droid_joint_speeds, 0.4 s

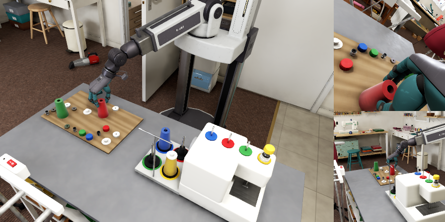R joints 20 74 46 2 -36 -3, 637 -188 87, 1 0 -100, 95 -30 1, 33, tips 15 21 122, 24 69 123, 6 69 123, -9 31 78, -18 32 70. Torso joints 694. Base. Camera 1201 523 798, -65 -39 -65, -56 82 6

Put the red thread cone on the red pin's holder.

[0.00, 0.06, -0.008, 0.00, -0.06, 0.00, 0.81, 0.000, 0.004, -0.001, -0.001, -0.003, 0.000, 0.000, -0.005, -0.001, 0.000, -0.002, -0.010, 0.002, -0.004, -0.013, 0.000, 0.000, 0.000, 0.000]
